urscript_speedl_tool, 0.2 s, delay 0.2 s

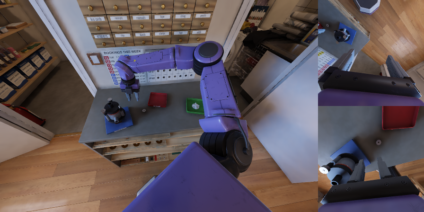R -152 462 442, 0 100 0, 100 0 0, 38. L -445 147 189, 0 100 0, -77 0 -64, 94. Base. Head -40 50. Camera 630, 0 77 64, 100 0 0

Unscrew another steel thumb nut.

speedl(in_tool([-0.190, -0.116, -0.053, -0.01, 0.01, 1.87]), a=5) # right
rq_move(151) # right
speedl(in_tool([0.000, 0.000, 0.000, 0.00, 0.00, 0.00]), a=5) # left
rq_move(0) # left
set_base([0.000, 0.000, 0.00])
set_head([0.00, 0.00])
